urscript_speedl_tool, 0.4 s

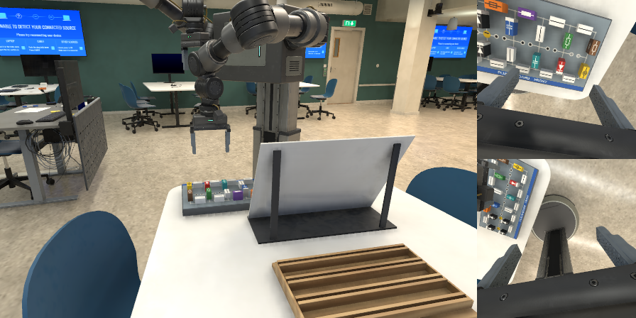R -163 24 1164, 0 100 0, -75 0 66, 110. L -95 290 957, 0 100 0, -98 0 -19, 103. Base. Camera 479, 0 32 95, 100 0 0

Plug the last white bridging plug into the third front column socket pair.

speedl(in_tool([0.000, 0.000, 0.000, 0.00, 0.00, 0.00]), a=5) # right
rq_move(0) # right
speedl(in_tool([0.000, 0.007, -0.006, 0.00, 0.00, 0.00]), a=5) # left
rq_move(0) # left
set_base([0.000, 0.000, 0.000])
